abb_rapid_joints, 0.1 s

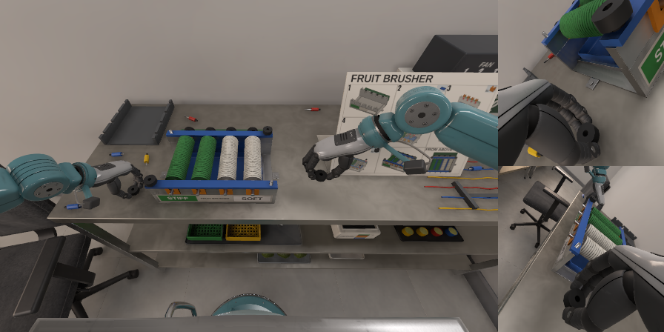R joints 70 60 -65 117 95 -63 -27, 422 -180 972, 0 0 -100, 22 98 0, 22, tips 15 27 124, 24 64 125, 6 64 125. L joints 47 79 -64 116 54 -38 28, 446 347 866, 0 0 -100, -94 33 0, 23, tips 15 -25 124, 24 -64 126, 7 -63 125. Torso joints 309. Base. Head 0 52. Camera 143 0 1358, 62 0 -78, 0 -100 0
T_ROB_R: MoveAbsJ [70.4,60.2,-65.4,116.8,94.8,-63.1,-27.2], vmax, fine, tool0;
T_ROB_R: g_MoveTo 22.1;
T_ROB_R: Set_thumb [15.3,26.7,123.7];
T_ROB_R: Set_index [23.6,63.8,124.7];
T_ROB_R: Set_middle [6.1,63.7,125.1];
T_ROB_L: MoveAbsJ [47.1,79.5,-64.3,115.8,54.1,-38.2,28.5], vmax, fine, tool0;
T_ROB_L: g_MoveTo 23.5;
T_ROB_L: Set_thumb [14.9,-25.0,124.5];
T_ROB_L: Set_index [23.9,-63.9,125.6];
T_ROB_L: Set_middle [6.5,-63.0,125.4];
Set_torso [308.7];
Set_base [0.0,0.0,0.0];
Set_head [-0.1,51.6];

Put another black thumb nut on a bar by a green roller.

T_ROB_R: g_MoveTo 7.3;
T_ROB_R: Set_thumb [16.1,38.6,120.7];
T_ROB_R: Set_index [23.2,59.6,123.8];
T_ROB_R: Set_middle [6.0,58.1,123.0];
T_ROB_L: g_MoveTo 6.1;
T_ROB_L: Set_thumb [16.9,-43.9,118.5];
T_ROB_L: Set_index [22.9,-55.9,122.6];
T_ROB_L: Set_middle [5.5,-54.0,121.4];
Set_base [0.1,-0.1,0.0];
